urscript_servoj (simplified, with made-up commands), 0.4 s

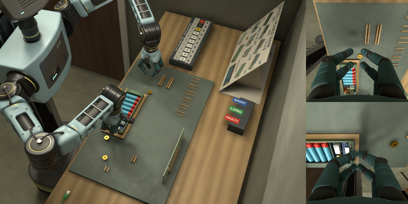R joints 99 45 -101 118 -78 85 -11, 375 -130 77, -14 2 -99, -14 -99 0, 0, tips 19 -6 131, 19 8 131, -19 7 130, -19 -7 130. L joints 113 45 -110 106 -76 83 48, 460 171 120, 0 0 -100, 99 -15 0, 15, tips 19 16 131, 19 -16 131, -19 -16 131, -19 16 131. Torso joints 632. Base. Camera 716 -782 1199, -15 58 -80, 97 25 0
right: servoj([1.7333, 0.7937, -1.7582, 2.0543, -1.3636, 1.4798, -0.1971])
right: rq_move(255)
right: set_thumb([0.019, -0.006, 0.131])
right: set_index([0.019, 0.008, 0.131])
right: set_middle([-0.019, 0.007, 0.130])
right: set_ring([-0.019, -0.007, 0.130])
left: servoj([1.9663, 0.7822, -1.9166, 1.8432, -1.3181, 1.4413, 0.8449])
left: rq_move(220)
left: set_thumb([0.019, 0.016, 0.131])
left: set_index([0.019, -0.016, 0.131])
left: set_middle([-0.019, -0.016, 0.131])
left: set_ring([-0.019, 0.016, 0.131])
set_torso([0.632])
set_base([0.000, 0.000, 0.0000])

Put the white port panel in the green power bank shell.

right: servoj([1.7293, 0.7441, -1.7545, 2.0362, -1.3718, 1.4743, -0.1646])
right: set_thumb([0.019, 0.005, 0.126])
right: set_index([0.019, -0.010, 0.122])
right: set_middle([-0.019, -0.007, 0.123])
right: set_ring([-0.019, 0.007, 0.123])
left: set_middle([-0.019, -0.016, 0.130])
